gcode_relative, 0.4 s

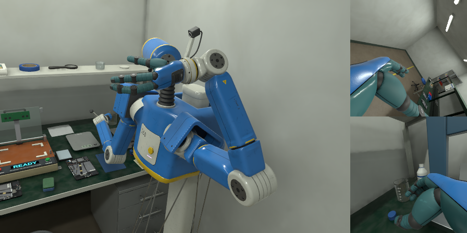R 18 -796 868, 7 -81 -58, -96 -21 17, 50, tips 15 14 125, 21 79 125, 4 79 125. L 397 308 1521, 74 -68 -1, -65 -71 26, 96, tips 15 12 123, 21 -106 124, 4 -106 125. Base. Camera 667 864 1673, -57 -73 -39, -81 57 11

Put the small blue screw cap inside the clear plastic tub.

T1 G91 G1 X0.7 Y-25.4 Z-32.8 A0.0 B0.0 C0.0 S50.2
T2 G91 G1 X0.0 Y-0.5 Z0.1
